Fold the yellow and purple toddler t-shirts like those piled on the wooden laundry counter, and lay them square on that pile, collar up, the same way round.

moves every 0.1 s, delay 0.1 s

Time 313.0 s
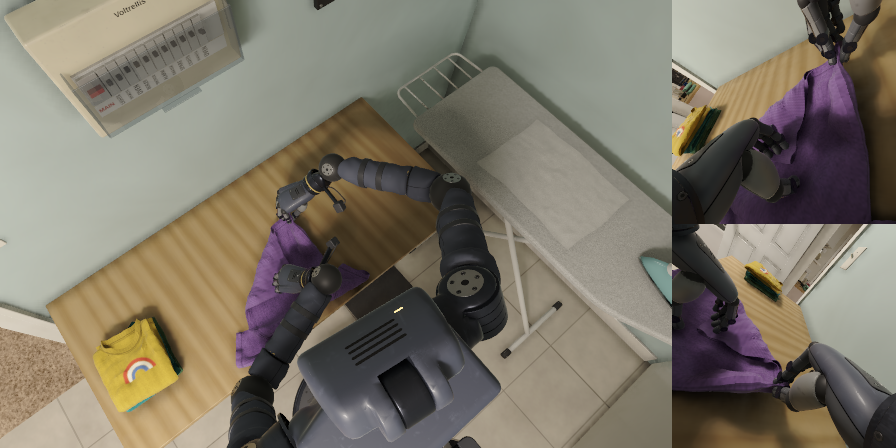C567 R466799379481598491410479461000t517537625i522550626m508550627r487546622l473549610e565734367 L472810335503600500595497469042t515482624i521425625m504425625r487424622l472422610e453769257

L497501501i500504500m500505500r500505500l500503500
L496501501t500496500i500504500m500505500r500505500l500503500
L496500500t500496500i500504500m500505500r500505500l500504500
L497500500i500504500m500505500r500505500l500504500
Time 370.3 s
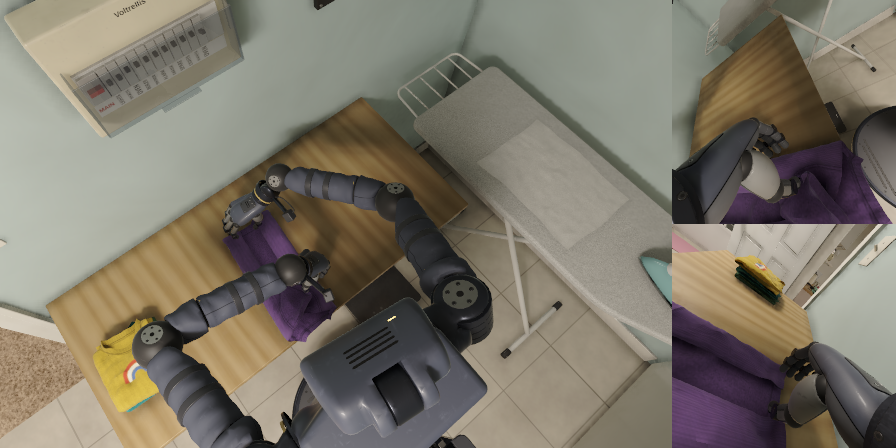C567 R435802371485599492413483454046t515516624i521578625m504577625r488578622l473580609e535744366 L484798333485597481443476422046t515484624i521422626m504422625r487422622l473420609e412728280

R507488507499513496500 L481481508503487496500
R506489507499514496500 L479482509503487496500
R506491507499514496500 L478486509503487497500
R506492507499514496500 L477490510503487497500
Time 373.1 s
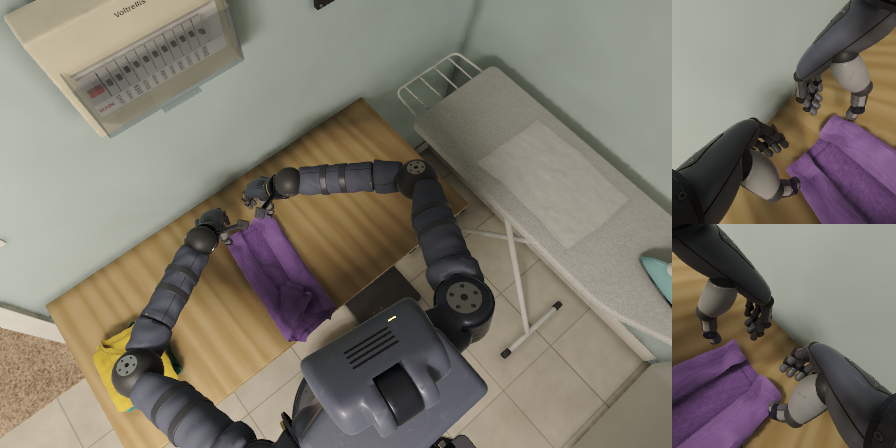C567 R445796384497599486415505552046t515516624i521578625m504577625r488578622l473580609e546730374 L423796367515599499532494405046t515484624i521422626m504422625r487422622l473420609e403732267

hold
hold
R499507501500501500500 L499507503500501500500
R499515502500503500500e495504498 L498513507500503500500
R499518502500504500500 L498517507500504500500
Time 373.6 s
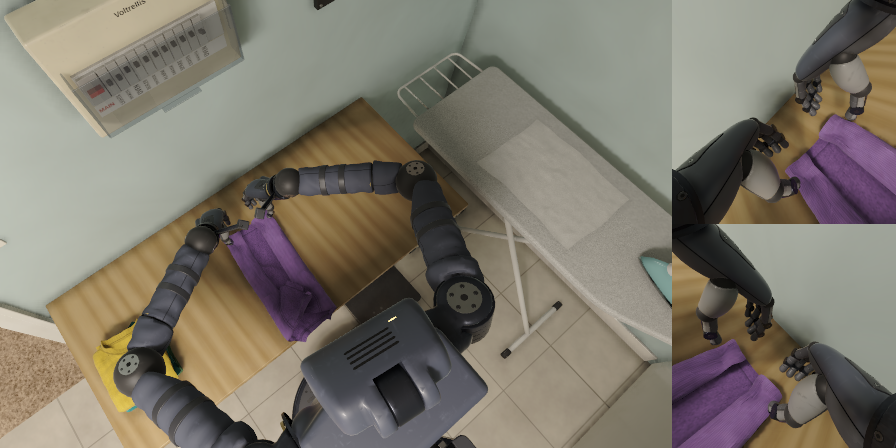C567 R445799384497599486415505553046t515516624i521578625m504577625r488578622l473580609e546731373 L423798367515599499531494405046t515484624i521422626m504422625r487422622l473420609e404732268

R499517503500504500500 L498517506501503500500
R499518500 L500519503500503500500
R500518500500502500500 L500518501
R501517500 L499518500
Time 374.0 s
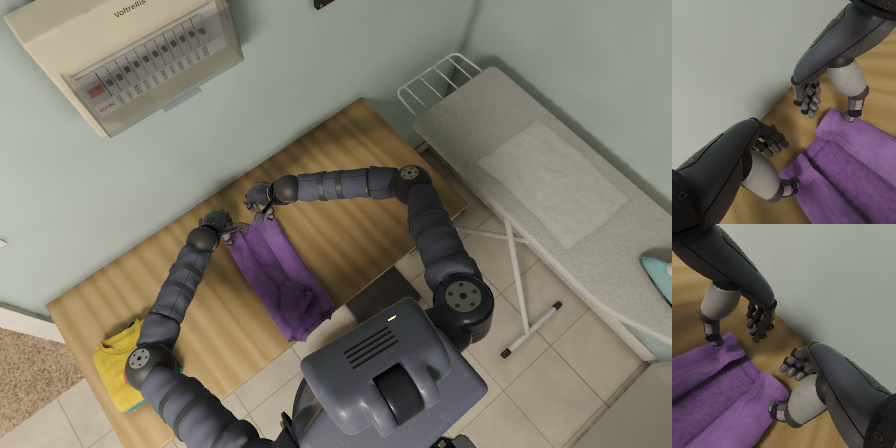C567 R444806385496599485418505557046t515516624i521578625m504577625r488578622l473580609e544734372 L422806370515599498526494404046t515484624i521422626m504422625r487422622l473420609e407736270

R500516500 L500517500e504506502
R500510500 L500510500e502502502
hold
R501502499 Lm500500501
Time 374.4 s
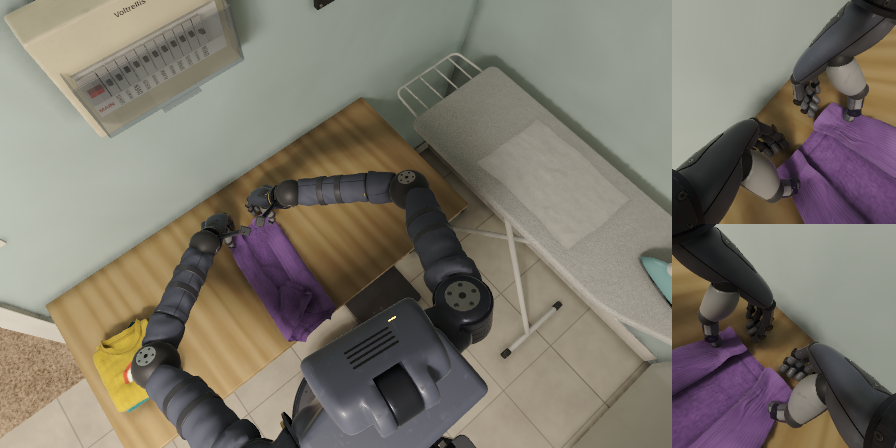C567 R444811385496599486418505558046t515516624i521578625m504577625r488578622l473580609e542738371 L422811370515599498526494404046t515484624i521422626m504423624r487422622l473420609e409739271

Rt500500501 Lm500500501
Rt500504501i500496500m500496501r500496500l500497500 Lt500496500i500505500m500503501r500504500l500503500
R501503499t500505500i500495500m500496500r500495500l500496500 L500502498t500495500m500504501r500505500
R502503498t500505500i500495500m500495500r500495500 L501503497t500495500i500506500m500504500r500505500l500503500
R504504497t500505500i500495500m500495500r500495500l500496500 L501504496t500496500i500506500m500505500r500505500l500503500
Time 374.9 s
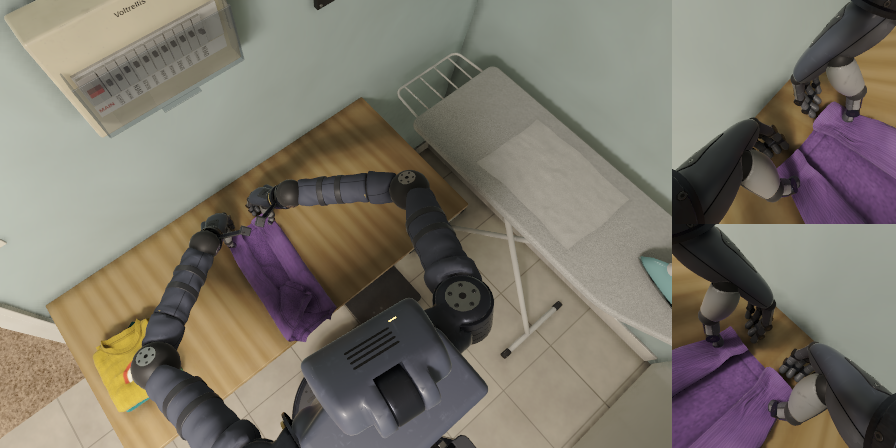C567 R444811385496599486419505558041t515519625i521575625m504575625r488575622l473578609e543738371 L422811370514599498526495404041t515481624i521426626m504424625r487425622l473422609e409739271

R504504497t500505500i500495500m500496500r500495500l500496500 L502504496t500496500i500506500m500505500r500505500l500504500
R504504497t500505500i500495500m500496501r500495500l500496500 L502504495t500496500i500506500r500505500
R503504496t500505500i500495500m500496501r500495500l500496500 L502504495t500496500i500506500m500504501r500505500l500504500
R503504496t500505500i500495500m500496500r500495500l500496500 L502504496t500496500i500506500m500504501r500505500l500504500
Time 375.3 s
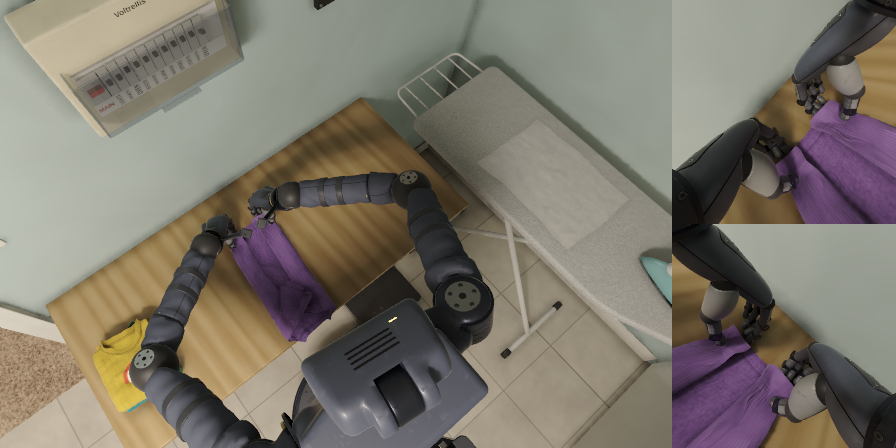C567 R445811384496599486418504558030t515524625i521569625m504570625r488569622l473573609e544738371 L423811368514599499526495404030t515476624i521433626m504430625r487431622l473426609e408739270

R504504496t501505500i500495500m500495500r500495500l500495500 L502504496t500496500i500506500m500504500r500505500l500504500
R504504497t501505500i500494500m500495500r500495500l500495500 L502504495t500496500i500506500m500505500r500505500l500505500
R504504497t501504500i500494500m500496500r500495500l500495500 L502504495t500496500i500507500m500505500r500505500l500505500
R504504497t501504500i500494500m500495500r500495500l500495500 L502504496t500496500i500507499r500505500l500505500
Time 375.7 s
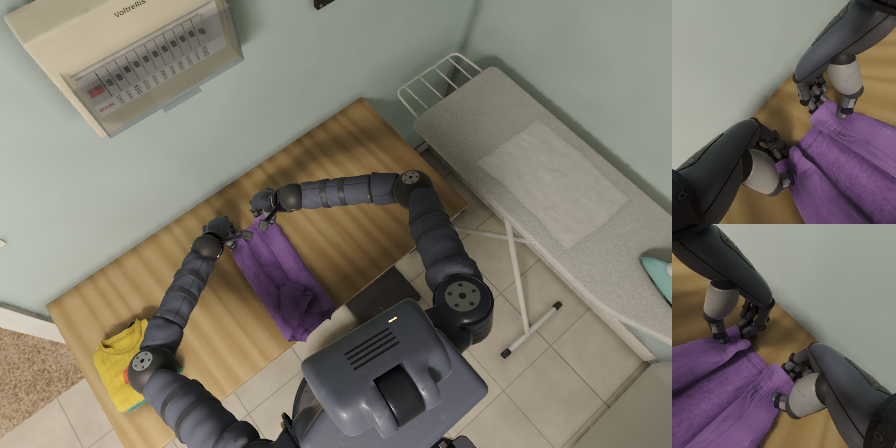C567 R446811383496599486418505558018t514530624i521563626m504565625r488563622l473567609e545738371 L424811367514599499526495404019t515471624i521440626m504434625r487438622l473431610e407739269

R503504497t501504500i500494499m500496500r500495500l500495500 L502504496t500497500i500507499m500504500r500505500l500506500
R503504497t500504500i500493499m500496500r500495500l500494500 L502504496t501496500i500507499m500504500r500505500l500506500
R503504497t500504500i500494500m500495500r500495500l500494500 L502504496t501497500m500504500r500505500l500506500
Rt500504500r500495500l500494500 Lt501497500i500506499m500504500r500505500l500506500
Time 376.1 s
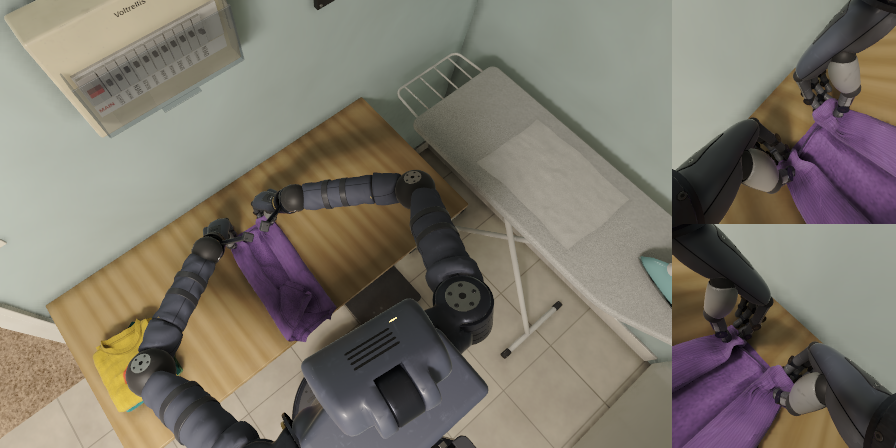C567 R447812382496599486419505558007t515536624i521556625m504560625r488556622l472561609e546738371 L424811366514599498526495404008t514466624i521447626m504439625r487444622l473439610e407739268

Rt500504500i500494499m500495500r500495500l500494500 Lt500496500m500505500r500506500l500506500
R501504499t501505500i500493498m500495500r500495500l500494500 Lt500496500m500505500r500506500l500506500
Rt501506500m500494500r500495500l500494500 Lt500495500m500505500l500506500
Rt501501499i500497499m500494499 L500504498t500499500i499503499m500506500l500505499
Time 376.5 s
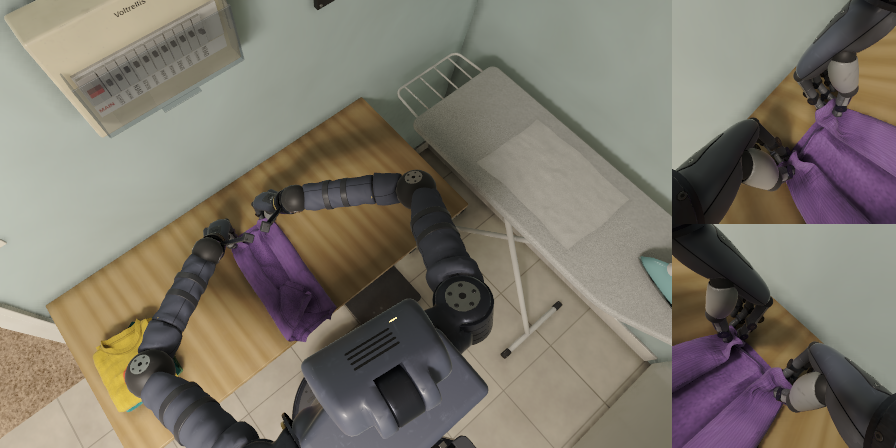C567 R448811382496599486419505558002t514537625i521553626m504556626r488550622l472553610e546738371 L424811365514599498526495404004t515465625i522449626m504443626r487451622l472446610e406739267

Rm500493499 Lm500506499
Rm500492499 Lm500507499
Rt500503499m500495499 Lm500507499
Rt502516495i499492497m500497497 Lt500496499m500502499
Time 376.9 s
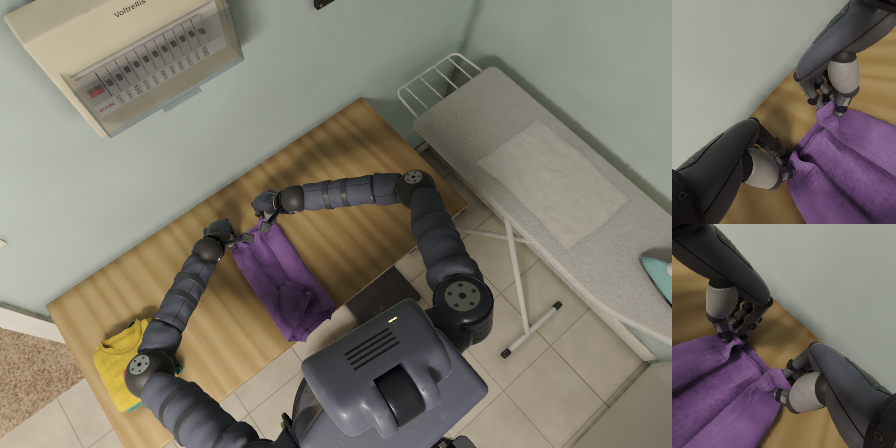C567 R447811382496599486419505558001t515535625i521552626m504552626r488547622l472549610e546738371 L424811365514599498526495404002t515465625i521450626m504447626r487453622l472451609e406739267

Rt503529489i499486494m501494495 Lt501482494i499509496m501504497
Rt505537482i498481491m501491494 Lt503470488i498516493m501507495
Lt504464482i498521490m501510494
Lt504465483i497521490
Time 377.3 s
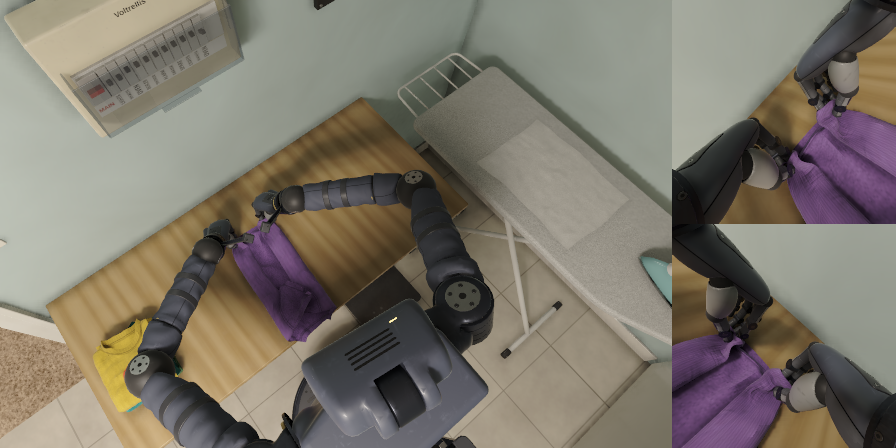C567 R448811381496599486419505558000t515539624i523552626m504551625r488547622l472549610e546738371 L424811365514599498526495404000t515463624i522449626m504448626r487453622l472451609e406739267

Lm501510495
Rt505533483
R501503500 L500503500500500500500
R502492499502500501500 L501492498502500501500
R504478497504500502500e511489505 L503478495503500502500
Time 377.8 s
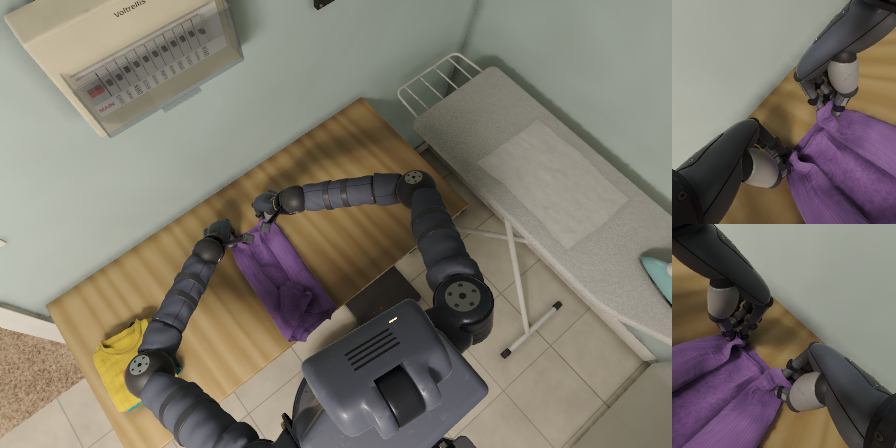C567 R448811381496599486418505558000t514539624i522552626m504551625r488547622l472549610e547738371 L425811365514599498526495404000t514460624i522448626m504448626r487453622l472451609e406739267

R506468493505500503500t505531485i497481491m501492496e515484507 L505468493505500503500t505470485i497521490
R507466489505500504500t504524490i498485494m501494497 L507465490505500504500t503478491i498517493m500507497
R510468486505500503500t503515494i498489496m501496498 L509468486505500504500t502486495i498512495m500505498
R511471485505500503500 L511470485505500503500t502484494i498513495e489489485
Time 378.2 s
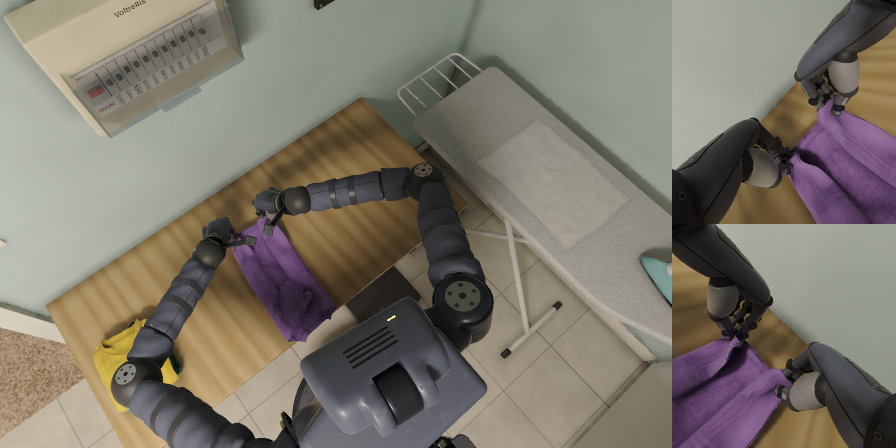C567 R450800379491599492418497558000t514541624i523552626m504551625r488547622l472549610e552734374 L426800362510599504526502403000t514460624i522448626m504449625r487453622l472451609e401735262

R512474482505500503500t503516494 L513474482505500503500t504480492i499515494m501506497e490490485
R514476480505500503500t503517494i498488495m500495498 L514476480505500503500
R516478478504499503500t503516495i498489496 L515479477505500503500
R517480476504499503500 L517480476504500503500t505476490i500516493m501507496
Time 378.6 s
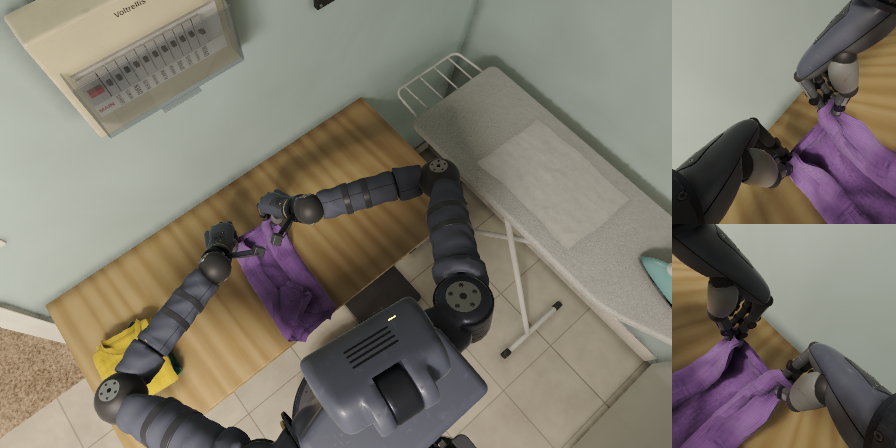C567 R455788371487599500419489557000t514540624i522553626m504551625r488547622l472549610e560731374 L431788355505599513526511404000t513461624i519449626m503449626r487453622l472451609e397731255

R517483474504500503500 L518483475504501503500t505473488i500518492m501508496
R518486474504500503500t503519492i498486494m501493497 L518485474504501503500t505470486i498519491m501509495
R519489473505500503500t504523490i497484493m501492496e511501499 L518489473504500503500e496501487
R519492472505500503500t504526488i497482492m501491496e509502498 L520493472504500503500t504474488i496516493m502508496e497504489
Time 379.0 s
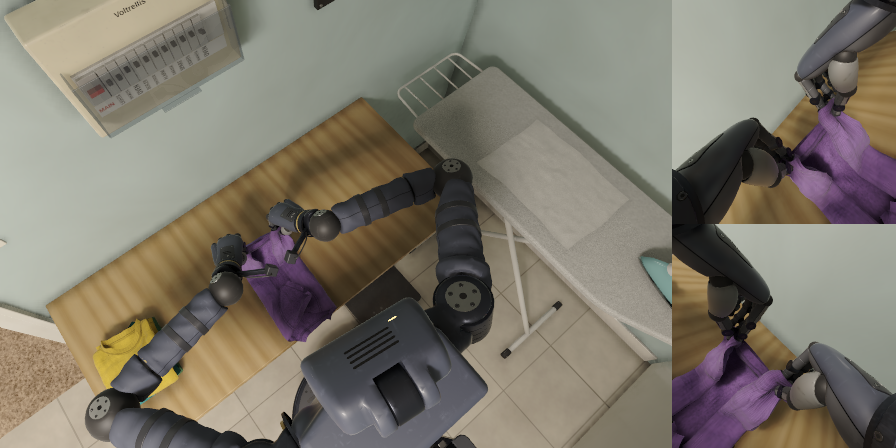C567 R462780361481598506419481556000t514541624i523553626m504552626r488547622l472549610e567731374 L439780344500598519525519405000t514459624i523451625m503449626r487453622l472451609e394731248

R519497471505500503500e508508497 L520498471505500504500t504477490i496514493e499508489
R520503471505500503500t505522490i501483493m500492496e507513495 L520502471505500504500t503486495i498510496m501505498e501512490
R520507471506500504500t504519493i501485495m500493497e506516494 L520506472505500504500t504482493i498512495m500507497e502516491
R520509472506500504500t503516494i499487495m500494497e504518493 L520509472505500504500t503485494i496509496m500506497e504519491
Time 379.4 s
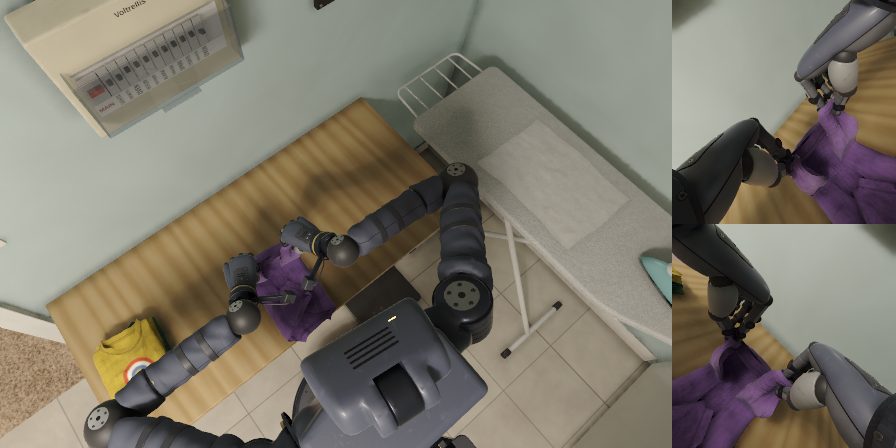C567 R471779349476596514421473554000t514541624i521553626m504552626r488547622l472549610e570734373 L447779332495596527524527407000t514460624i524452625m505449626r487453622l472451609e394735243

R519512472506500504500e503521492 L520511472506500504500e506521491
R519513473506500504500t503516494m501494497 L519513473506500504500e507523490
R518516473506500504500 L518516474506500504500e509524490
R517518475506500504500 L517519475507500505500e511525490
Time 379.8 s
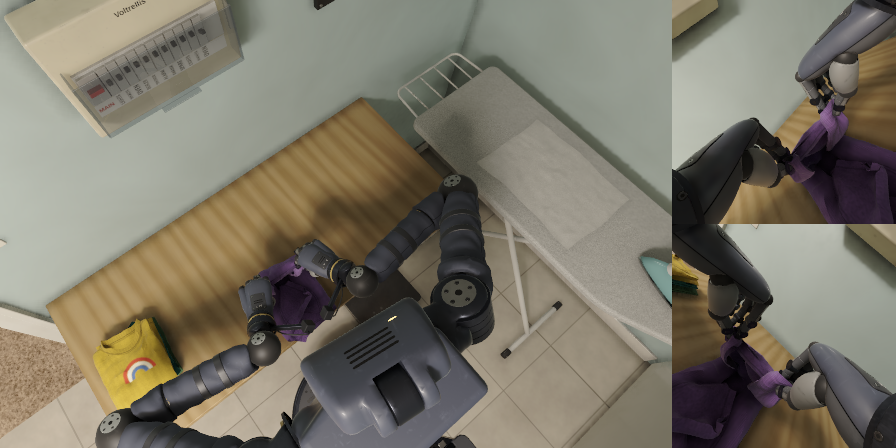C567 R479783337470593523423463551000t513541624i522552626m503552626r488547622l472549610e572743369 L455783321489593535522537410000t512459623i520451625m504448627r487453622l472451609e396744239

R516521477507500505500 L517521477507500505500
R515523478507500505500 L516523478506500505500
R514525478507500505500 L515525479507500505500
R514526479507500505500 L514526480507500505500
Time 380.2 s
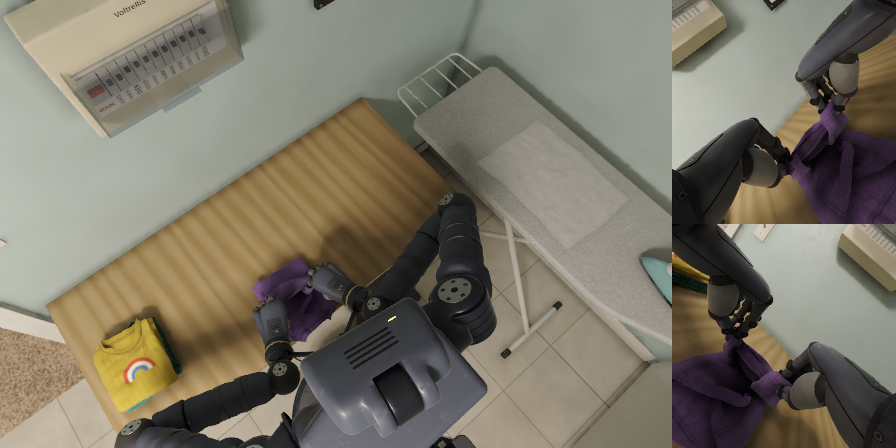C567 R486792327464588532426452547000t513541624i522552626m503552626r488547622l472549610e574754363 L462792311482588544519547414000t512459623i520451625m504448627r487453622l472451609e402755234

R513527481507500505500e501520484 L513527481507500505500e514519490
R512527483507500504500e499518485 L512527482507500505500e513517492
R508519489505500503500e499513489 L508519489505501503500
R503508495 L503508496
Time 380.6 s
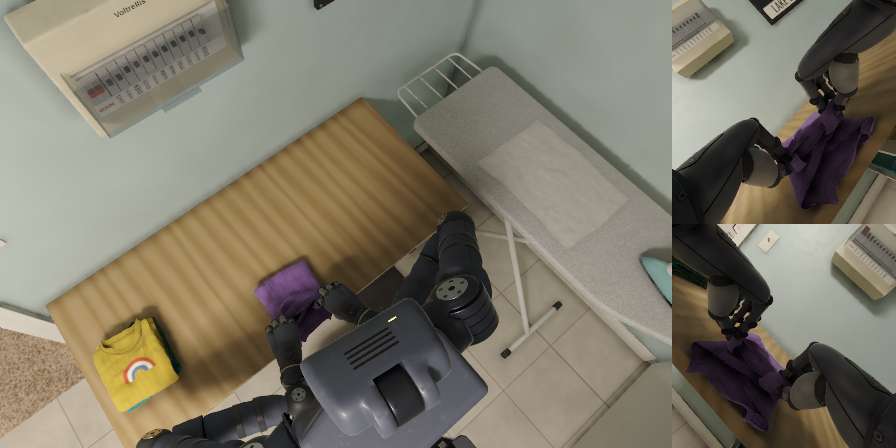C567 R491803319458581541430443542000t513541624i522552626m503552626r488547622l472549610e574764355 L468803303476581553515557419000t512459624i520451625m504448627r487453622l472451609e408764229

L500501500500500500500
hold
hold
hold
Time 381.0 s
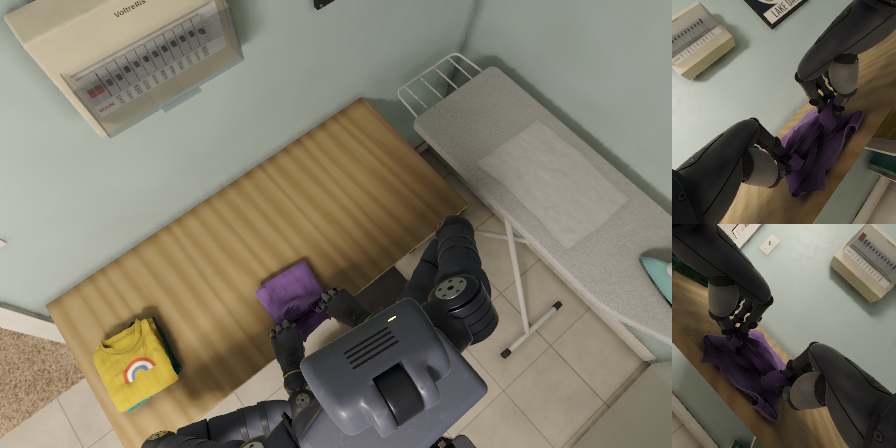C567 R492805318457580542430441541000t513541624i522552626m503552626r488547622l472549610e574765354 L469805302476580554514559420000t512459624i520451625m504448627r487453622l472451609e409765228

hold
R503501496501500501500 L502501496501500501500
R506503492503500502500 L505503492503500502500
R507504490503500502500 L507504490504500502500
R507504490503500502500e506508490 L507504490503500502500
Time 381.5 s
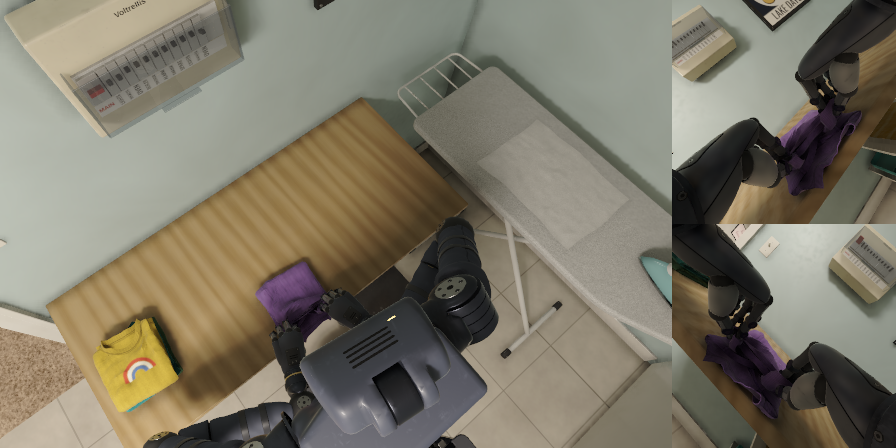C567 R493805317456578543431439540000t513541624i522552626m503552626r488547622l472549610e575767353 L470805300475579556513560421000t512459624i520451625m504448627r487453622l472451609e410766227

R507504491503500502500e509509488 L507504490503500503500
R507504491503500502500e509508488 L507504491503500502500
Re505505493 L504502495502500501500
R501501498 L501500498
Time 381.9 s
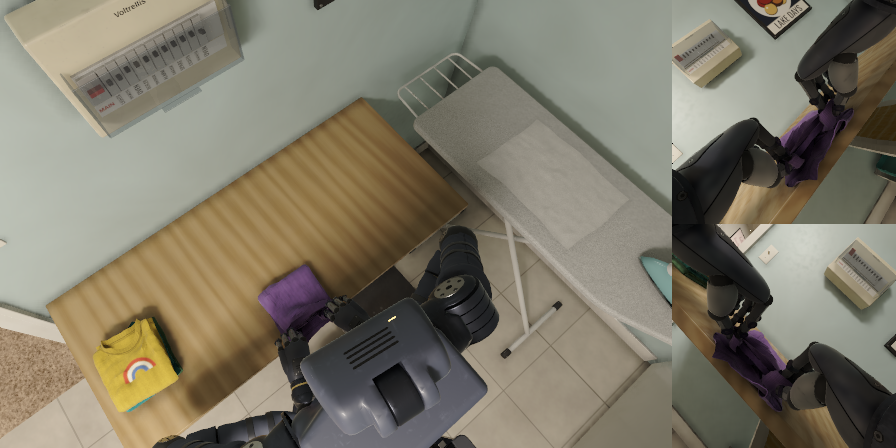C567 R496807313453575547433435537000t513541624i522552626m503552626r488547622l472549610e578770348 L473807296472575560511564424000t512459624i520451625m504448627r487453622l472451609e413769226

hold
hold
L500500500
Lt504486495l500500501
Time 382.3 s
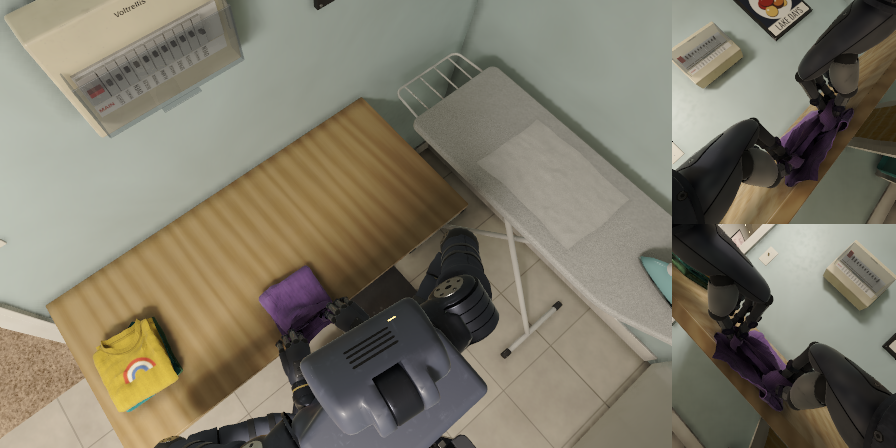C567 R496807312453575547433435537000t513541624i522552626m503552626r488547622l472549610e578771348 L473807296472575560511565425000t512459624i520451625m504448627r487453622l472451609e413769226

R501499500499500499500t503503498i499500499m501504500r499509501l497509502 L500500500498500499500t503498499i501499500m500496499r499490502l497491503
R501499499498500498500t502480501i500523502m500522501r498527503l498521503 L501499499497500498500t503520502i502474503m499478501r498473503l497476503
R500498499497500498500t502467501i500532500m501533500r498536501l499535500 L501498499497500498500t503535501i501465501m500466500r500461500l500462499
R500498499496500498500t501465501i499534499r500533498l502531498 L501498499497500498500t502534500i500467499m500474499r500472499l502469497
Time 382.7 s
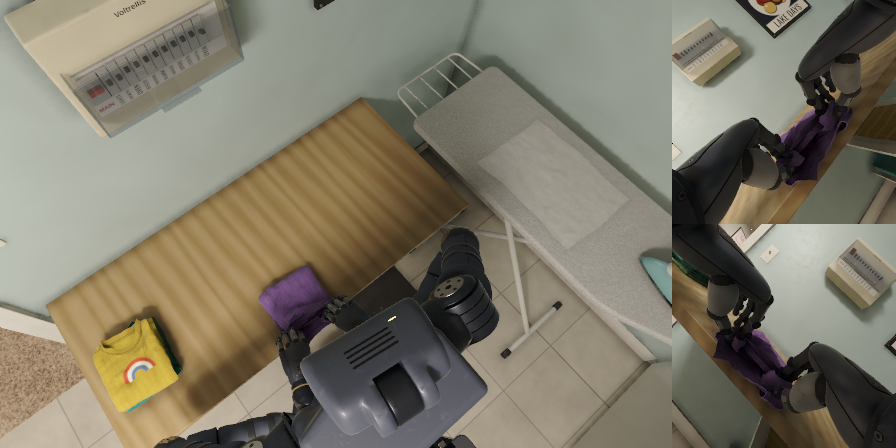C567 R497807312455577546432437538016t515533624i522564627m504564627r486564624l469564612e578770348 L473807295473577558512563423017t514468625i522438628m504435627r486435625l469435612e413769225

R501499499496500497500i499519498r502519497l502520497 L501499499496500497500t500521499r502487498
R501499499497500497500m500508499l502510497 L501499499496500497500t500508499i499491498m500493498r501493498l502493498
R500498499497500498500 L500499499497500498500
R500499499496500498500 L500499499497500498500m500496500
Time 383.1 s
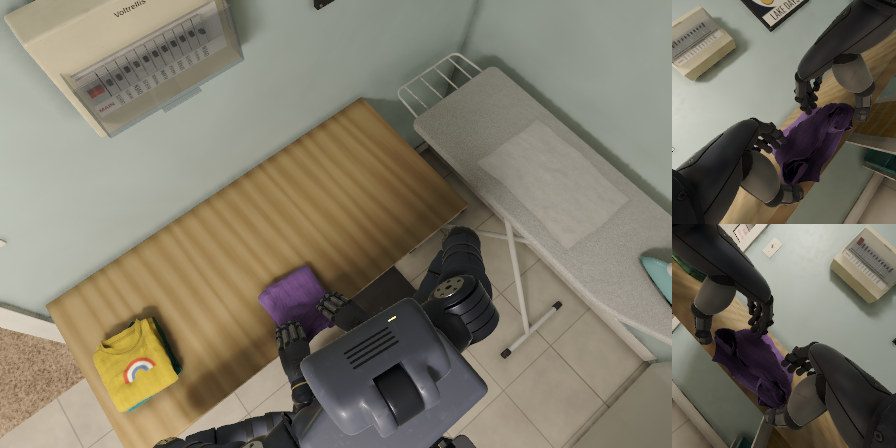C567 R497807311458580541430442541068t515505625i521589626m504587626r488590622l472589609e579770348 L474806295476581554515558420068t515495624i521412625m504413625r487413622l472409609e412769225

R501499499496500498500 L501499499496500498500e497497503
R501499499497500497500 L501499499496500497500
R501499499497500497500 L501499499497500497500
R501499499496500498500 L500499499497500498500
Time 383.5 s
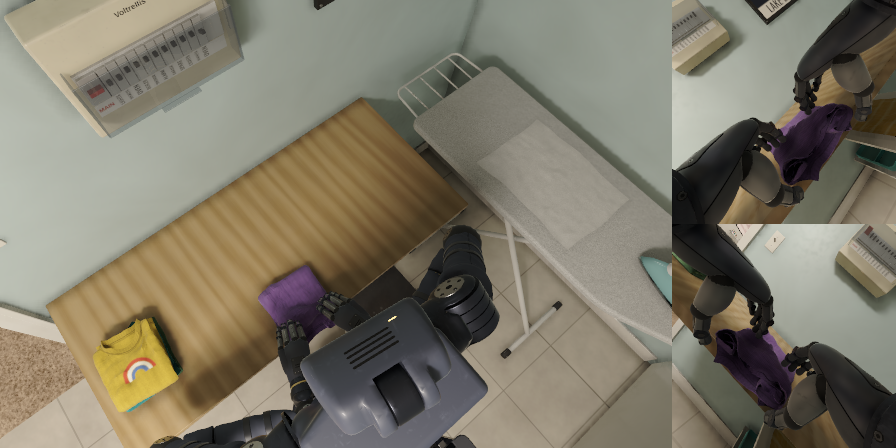C567 R497806311461584537428447544070t515504625i521589626m504589625r488590622l473589609e579769349 L474806294479584549517553417070t515496624i521410625m504411625r487410621l472409608e411767226

R501499499496500498500 L500499499496500498500
R500500499497500498500 L500499500496500498500
R500500499497500497500 L501499500497500498500
R500499499496500497500 L501500499497500497500
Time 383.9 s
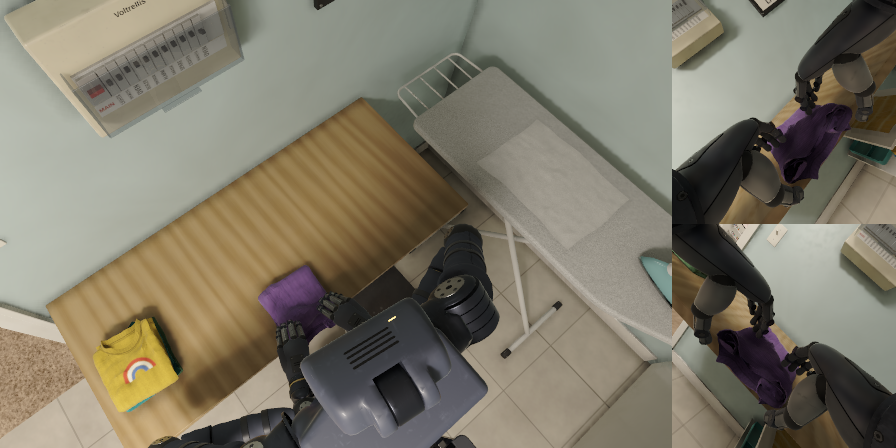C567 R498806310464587533426452547070t515504625i521589626m504589625r488590622l473589609e580768349 L474806294482588545518548414070t515496624i521410625m504411625r487410621l472409608e411767226

R501499499496500498500 L500500499496500497500
R501499499497500498500 L500499499496500498500
R501499499497500498500e498497504 L501499499497500498500
R501500499497500498500 L501500499497500498500
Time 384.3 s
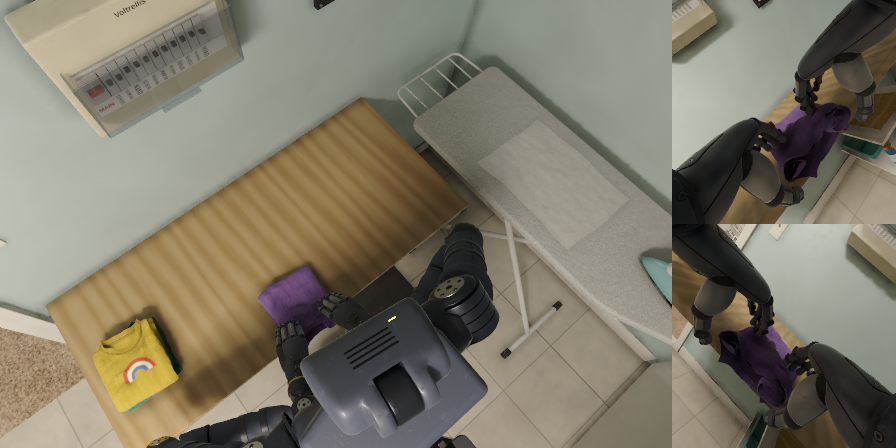C567 R498806310467590528424457549070t515504625i521589626m504589625r488590622l473589609e580768350 L475806293485590540520542412070t515496624i521410625m504411625r487410621l472409608e410766226

R501503499497500498500 L501503498498500498500
R501506498 L502506498498500499500
R501505498
hold
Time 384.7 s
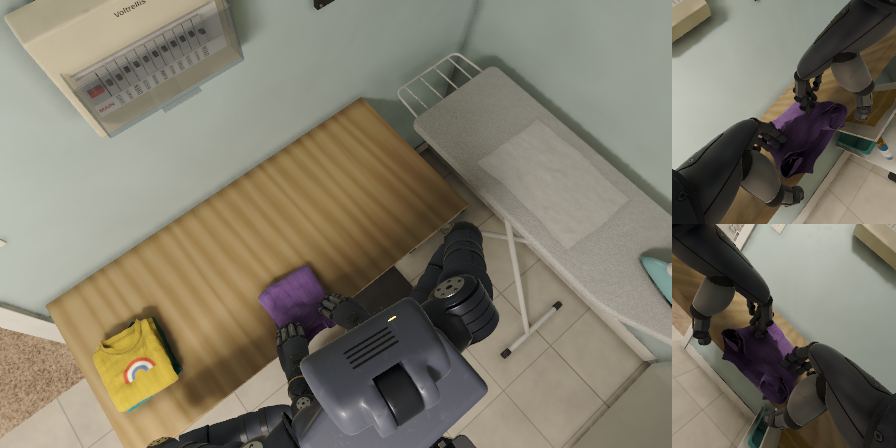C567 R499808309469592525423460551070t515504625i521589626m504589625r488590622l473589609e580767351 L475808292487592537521539410070t515496624i521410625m504411625r487410621l472409608e410766225

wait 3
L500500499
R500499500
hold
hold
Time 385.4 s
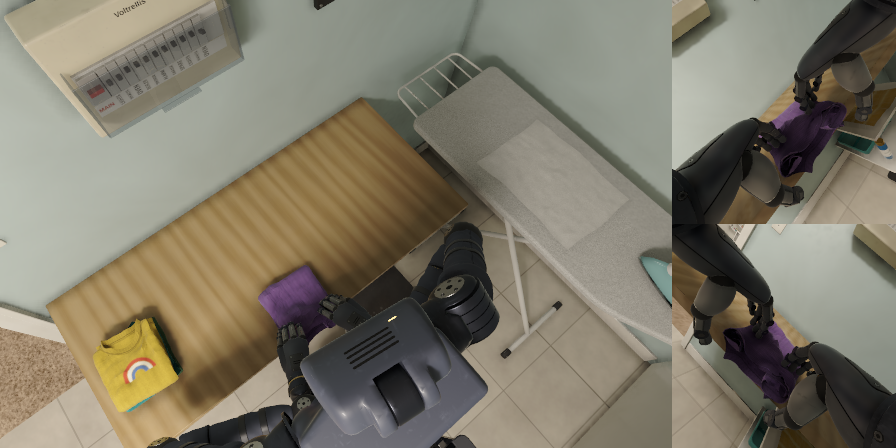C567 R499808309469592525423460551070t515504625i521589626m504589625r488590622l473589609e580767350 L475808292487592537521539410070t515496624i521410625m504411625r487410621l472409608e410766225

hold
R498500502t500492500i500508500m500508500r500508500l500509496 L499500503t500507500i500493500m500493500r500492500l500494497e498498505
R495500504 L498500507t500508500m500492500l500493497
R494501505l500507497 L497501508i500494500
R495502505l499505498 L497502506
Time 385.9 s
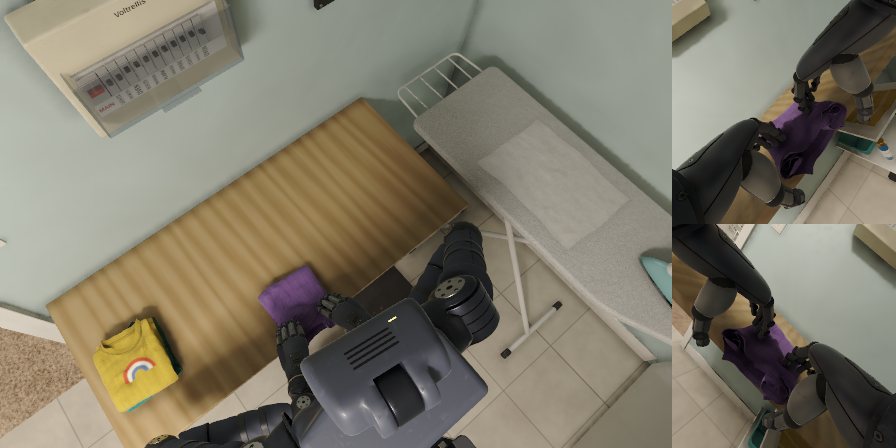C567 R498808310469592525424460551082t515498625i521596626m504595626r488596622l473593608e579767351 L475808294487592537521539410081t515501624i521405625m504405626r487404622l473404606e410765227

R497504503 L498504503
R499506501 L499506501
R500508500 L500508500
R500508500 L500508500
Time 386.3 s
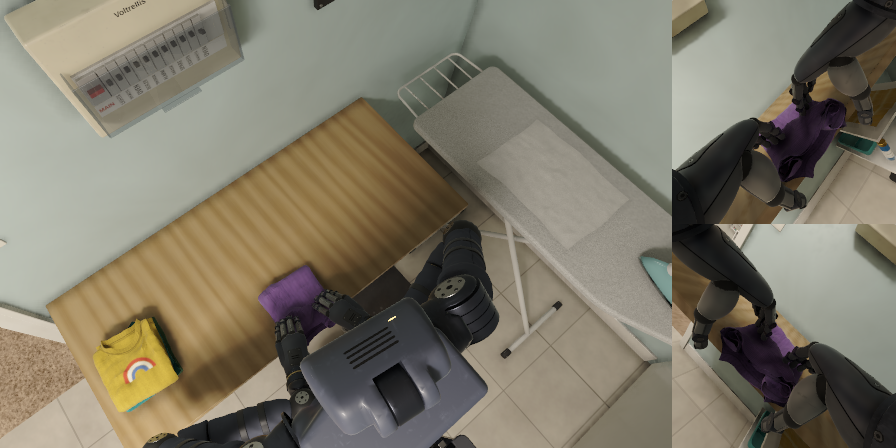C567 R496809311469592525424460551086t515496625i521597626m504597625r488598622l472598606e579767351 L474809295487592537521539410086t515504624i521403625m504403625r487402621l472402605e409765227

R500508500 L500508500
R500508500 L500508500
R500508500 L500508500
R500507500e497500501 L500507500
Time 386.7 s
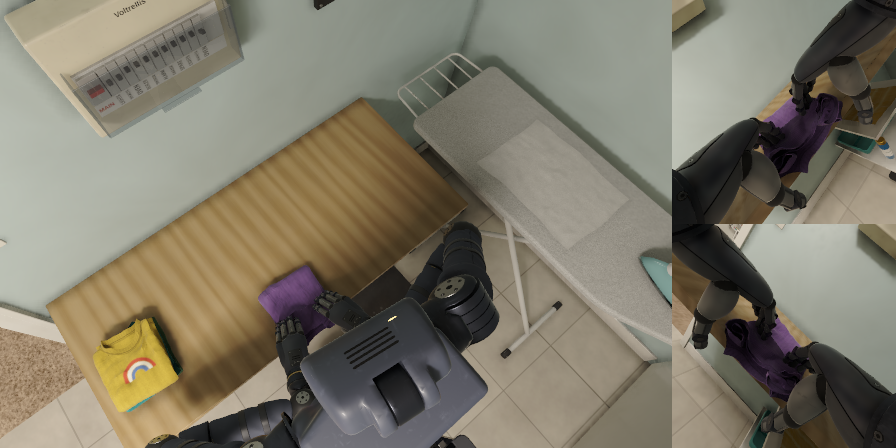C567 R496813311469592525424460551086t515496625i521597626m504597625r488598622l472598606e579767350 L474813295487592537521539410086t515504624i521403625m504403625r487402621l472402605e410766227

R500504500e497500502 L500505500
hold
hold
hold
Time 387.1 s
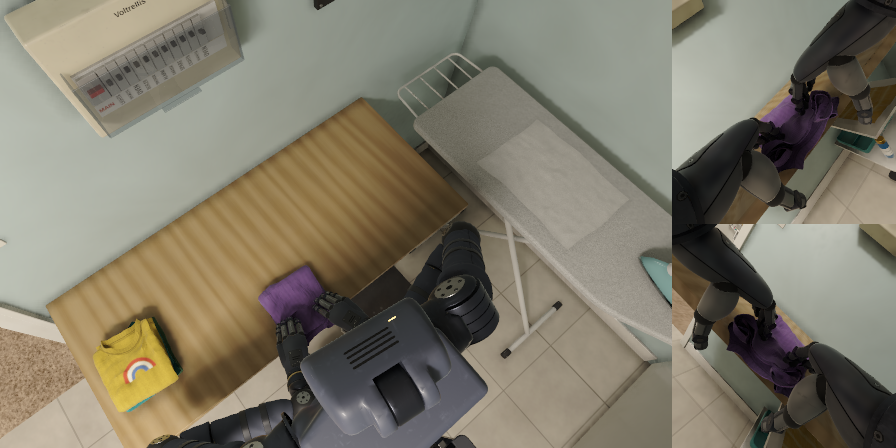C567 R496815311468592525424460551087t515496625i521598626m504598625r488598622l472598606e578767351 L474815296487592537521539410087t515504624i521403625m504402625r487402621l472402605e410766226

Ri500499499
R501503498501500500500 L501502499501500500500
R502505495503500502500 L503504496503500502500
R504506494504500503500 L505505494505500503500e506507500
R504506493505500503500 L505505494505500503500m501502500e507507500
